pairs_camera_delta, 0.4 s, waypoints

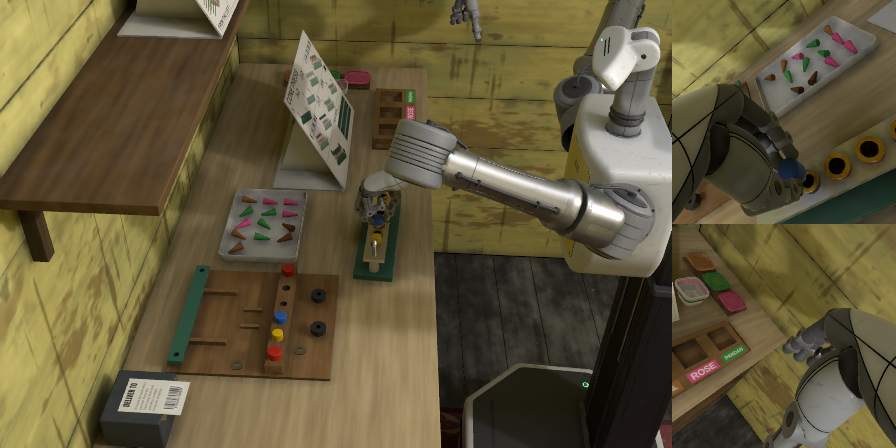R 345 -521 2068, 0 79 61, -31 -58 75, 104, tips 9 -10 133, 25 112 135, 7 113 135, -11 113 131. L 95 -17 1768, 0 79 61, 100 5 -6, 17, tips 15 -32 134, 25 -65 135, 7 -64 135, -11 -47 60. Base. Camera 1189, 0 -79 -61

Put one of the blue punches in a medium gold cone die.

R: position x=+1 y=+0 z=+0 | L: position x=+1 y=+1 z=+1 rotation rx=+0.1 ry=+0.1 rz=+0.0 grip=-15 thumb thumb_x=+0 thumb_y=-13 thumb_z=-4 index index_x=-1 index_y=+5 index_z=-1 middle middle_x=+0 middle_y=+6 middle_z=-2 ring ring_x=+0 ring_y=+1 ring_z=+0 | base forward=+0 left=+0 turn_left=+0.0
